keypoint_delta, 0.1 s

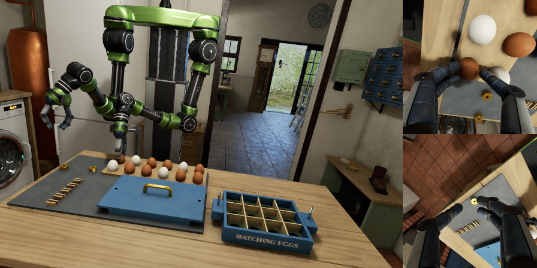R -555 322 868, -9 99 -11, 64 14 76, 25, tips 0 -22 145, 12 20 146, -12 20 146. L -313 441 908, 1 100 -7, 15 -7 -99, 34, tips 0 26 145, 12 -26 147, -12 -25 147. Base. Camera 501, 4 32 95, 99 -12 0

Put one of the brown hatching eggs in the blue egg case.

R500500500497499497503501503t500500500i500500500m500500500 L500501500499500509501499492t500495500i500505500m500505500 B500500500
